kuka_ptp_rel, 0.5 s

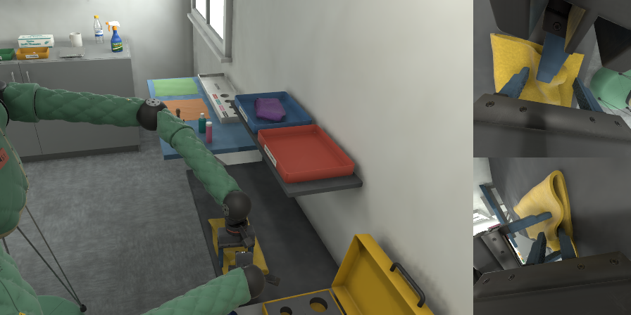R joints 67 63 -82 90 132 -50 -166, 817 -348 831, 16 79 -59, -12 -58 -81, 24. L joints 85 -5 -100 65 92 -72 -26, 807 -319 819, -2 -12 -99, -99 10 1, 80. Torso joints 640. Base. Camera 542 -1168 1767, 24 81 -53, 96 -27 4

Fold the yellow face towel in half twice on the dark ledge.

R: PTP_REL {A1 -0.11, A2 -0.02, A3 0.09, A4 -0.10, A5 0.12, A6 -0.08, A7 -0.12}
R: GRIP(17.3)
L: PTP_REL {A1 -0.01, A2 -0.01, A3 0.00, A4 0.04, A5 -0.03, A6 0.00, A7 0.06}
L: GRIP(79.9)
